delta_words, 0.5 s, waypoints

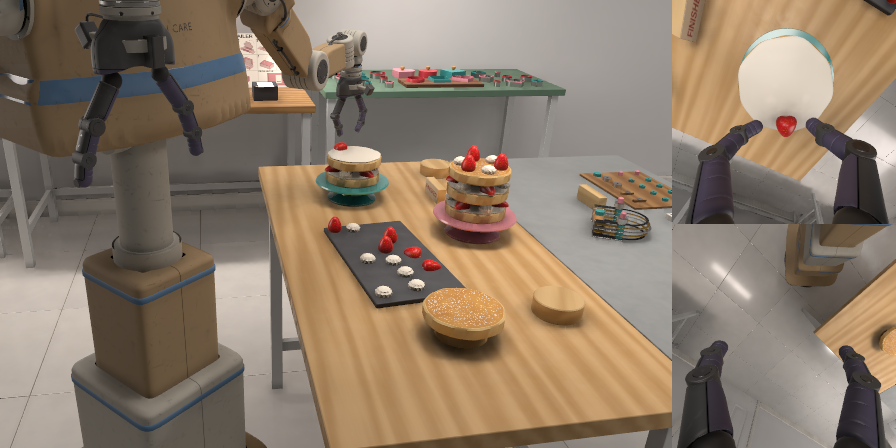R -205 221 678, 0 100 0, 61 0 79, 126, tips 0 -74 146, 0 74 147. L 50 473 1760, 1 100 2, -73 2 -68, 50, tips 0 34 146, 0 -33 147. Base. Camera 1522, 1 40 92, 100 -3 0

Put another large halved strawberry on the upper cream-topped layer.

R right 1 near 1 tipaway 0i500500500 L right 124 down 5 near 160 tipaway 5 ccw 20 tipright 7 open 1t500500500i500500500 B500500500
